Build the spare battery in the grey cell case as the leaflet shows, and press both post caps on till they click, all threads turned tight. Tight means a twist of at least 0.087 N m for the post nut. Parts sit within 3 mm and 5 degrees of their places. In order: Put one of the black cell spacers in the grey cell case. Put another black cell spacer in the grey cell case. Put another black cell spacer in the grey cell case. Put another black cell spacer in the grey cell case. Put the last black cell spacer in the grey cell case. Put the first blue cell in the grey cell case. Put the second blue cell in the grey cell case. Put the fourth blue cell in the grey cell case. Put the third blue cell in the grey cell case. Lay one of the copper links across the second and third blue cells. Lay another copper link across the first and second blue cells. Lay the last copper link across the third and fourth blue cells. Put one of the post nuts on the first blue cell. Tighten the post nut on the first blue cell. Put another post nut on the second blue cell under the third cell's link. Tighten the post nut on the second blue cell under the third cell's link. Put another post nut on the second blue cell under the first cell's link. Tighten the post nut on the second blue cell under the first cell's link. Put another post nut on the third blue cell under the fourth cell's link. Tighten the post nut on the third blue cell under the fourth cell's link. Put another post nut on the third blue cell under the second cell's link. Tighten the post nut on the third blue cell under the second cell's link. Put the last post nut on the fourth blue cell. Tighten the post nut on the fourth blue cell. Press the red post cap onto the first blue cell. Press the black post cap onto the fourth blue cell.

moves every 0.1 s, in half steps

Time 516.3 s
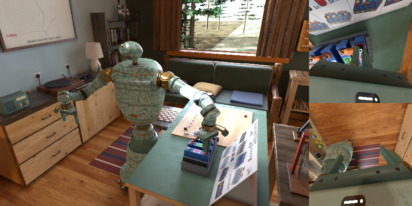C525 R338691588503600508406500534110e346661654 L564667466499600501415500447009e571624541

L501500508498608500500
L501500508498606500500
L501500506498606500500e471504478
L501500506498608500500
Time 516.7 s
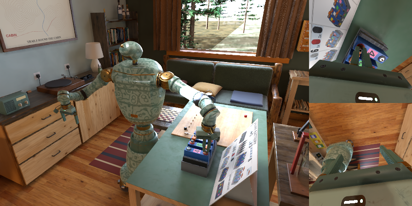C525 R338691588503600508406500534110e346661654 L564667466500600501402500522009e570625541

L501500506498608500500
L501500506500602500500
L501500506500564500500
L501500506498526500510
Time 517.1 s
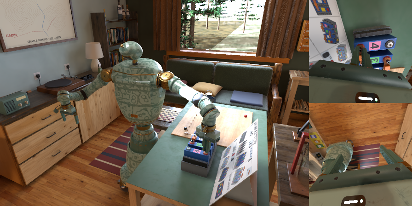C525 R338691588503600508406500534110e346661654 L564668466500600501431499572009e569626540

L501500506498504500503
hold
hold
L499502508
hold
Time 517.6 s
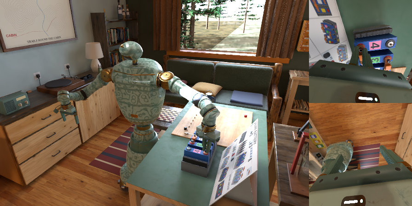C525 R338691588503600508406500534110e346661654 L564668466501600501431500572012e570626541

hold
hold
hold
L499500506
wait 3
L499492506
L499484506500492500500
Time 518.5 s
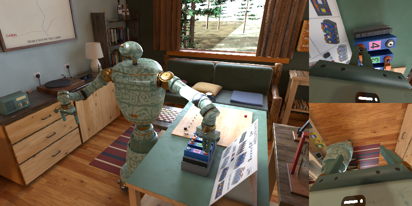C525 R338691588503600508406500534110e346661654 L564667466501600501431500572012e570626540

L499486508500456502500
L499494508500418502503
L499500506500398500500
L499502506500392500500
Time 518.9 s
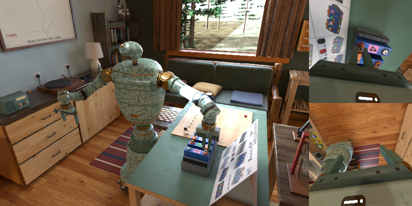C525 R338691588503600508406500534110e346661654 L564665466500600501405500530015e570624540

L499502508500394500500
L499500508500394500500
L499500506500392500500
L499500506500394502500
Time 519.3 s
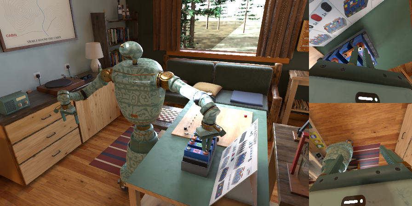C525 R338691588503600508406500534110e346661654 L564665466500600501410500456015e570623540

L501500506500392502500
L499500506500394500500
L499500506500394500500
L499502506500394500500
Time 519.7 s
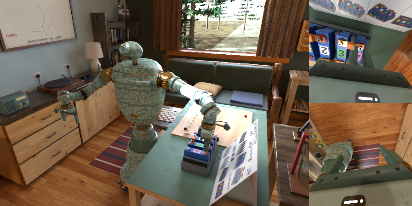C525 R338691588503600508406500534110e346661654 L564665466499600500468500405015e571622541

L499502506500394500500
L499500506500392500500
L499500506500392502500
L499500506500392502500
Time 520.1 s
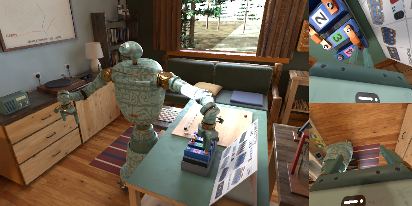C525 R338691588503600508406500534110e346661654 L564665466499600500543500410015e572621541

L501500506500394500500
L499500506502396500500
L499502506502394502500
L499502506500398500500
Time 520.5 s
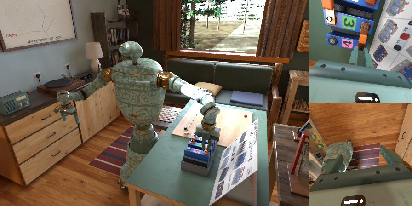C525 R338691588503600508406500534110e346661654 L564665466499600500594500465015e572619542

L501510506500428500500
L499516506500464500500e473500478
L499514506500486500500
hold
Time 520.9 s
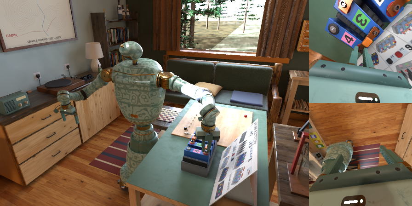C525 R338691588503600508406500534110e346661654 L564667466500600500600500500015e573619542

hold
L501500506500502502485
hold
hold
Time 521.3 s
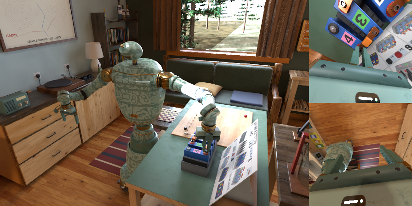C525 R338691588503600508406500534110e346661654 L564667466500600500600500499009e573619542

L499502506498500500500
L499502506498506500500
L499502506500544500500
L499502506500584500500
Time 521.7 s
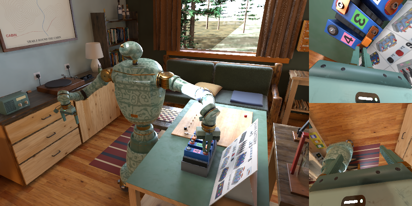C525 R338691588503600508406500534110e346661654 L564667466500600500599500487009e573619542

L497502506498604500500
L499502506498608500500
L499502506500608500500
L499502506498608500500
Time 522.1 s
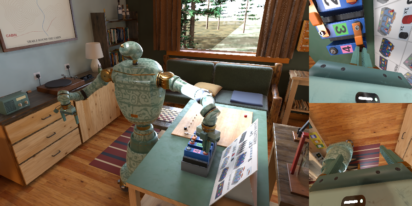C525 R338691588503600508406500534110e346661654 L564667466499600500562501422009e572621542

L499502506498608500500
L499502506498610500500
L499502506500610500500
L499502506498606502500
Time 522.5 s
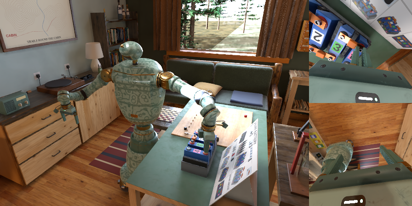C525 R338691588503600508406500534110e346661654 L564667466500600501488501401009e571622541

L499502506498608502500e471504478
L499502506498608500500
L499502506498608500500
L499502506498608500500
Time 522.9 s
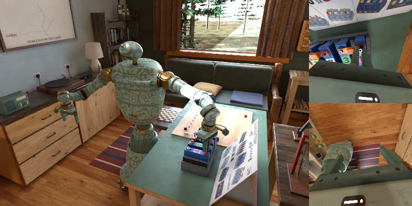C525 R338691588503600508406500534110e346661654 L564668466500600501421500438009e571623541

L499502506500608500500
L499502506500606500500
L499502506498606502500
L499500506498608502500
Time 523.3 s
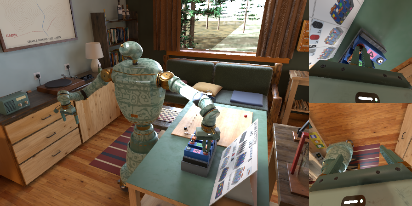C525 R338691588503600508406500534110e346661654 L564668466500600501401500512009e570625541

L501500506498610500500
L501500506498602500500
L499500506498564500500
L499500506500524500510
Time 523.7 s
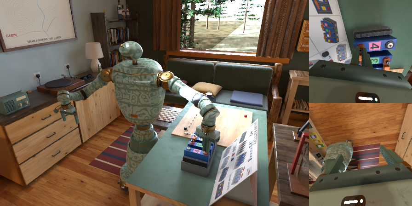C525 R338691588503600508406500534110e346661654 L564668466501600501430500571009e569627540

L499500506500504502503
hold
hold
hold
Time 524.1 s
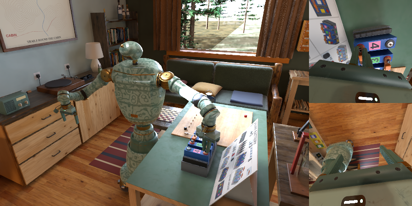C525 R338691588503600508406500534110e346661654 L564668466500600501431499572012e569627540

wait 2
L501492506
L501484506498492500500
L499486508498456500500
L499494508500418500503
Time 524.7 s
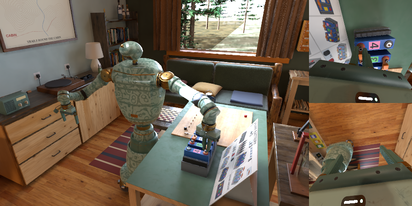C525 R338691588503600508406500534110e346661654 L564665466500600500422500563012e570626540

L499500508500398500500
L499502506500394500500
L499500506500394502500
L499500506500392502500
